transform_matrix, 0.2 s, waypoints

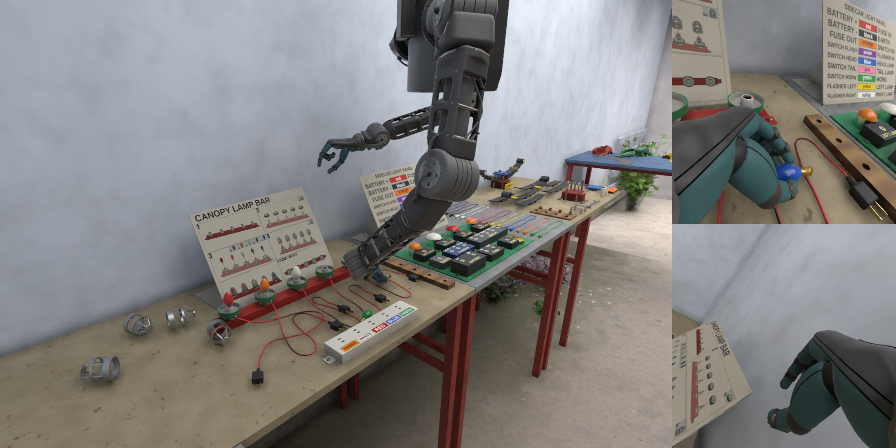R 319 -273 327, 57 10 -81, 80 15 58, 16, tips 15 25 125, 15 69 126, 7 44 74, -10 40 66. L 160 5 25, -64 -34 -69, -47 88 1, 18, tips 15 -31 123, 24 -63 125, 6 -65 124, -10 -42 56. Base. Camera 342 1120 588, -4 -95 -32, -100 5 -2
right matrix: -0.179 0.800 0.573 0.319 0.984 0.150 0.097 -0.273 -0.008 0.581 -0.814 0.327; gripper: 0.016; thumb: 0.015 0.025 0.125; index: 0.015 0.069 0.126; middle: 0.007 0.044 0.074; ring: -0.010 0.040 0.066
left matrix: -0.610 -0.473 -0.636 0.160 -0.331 0.881 -0.337 0.005 0.720 0.005 -0.694 0.025; gripper: 0.018; thumb: 0.015 -0.031 0.123; index: 0.024 -0.063 0.125; middle: 0.006 -0.065 0.124; ring: -0.010 -0.042 0.056
base: 0.000 0.000 0.000

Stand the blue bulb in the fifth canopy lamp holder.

right matrix: -0.186 0.800 0.570 0.319 0.982 0.161 0.095 -0.272 -0.016 0.578 -0.816 0.327; thumb: 0.015 0.024 0.124; index: 0.015 0.068 0.125
left matrix: -0.605 -0.473 -0.640 0.160 -0.329 0.881 -0.341 0.005 0.725 0.004 -0.688 0.045; gripper: 0.003; thumb: 0.016 -0.040 0.121; index: 0.023 -0.058 0.123; middle: 0.006 -0.060 0.123
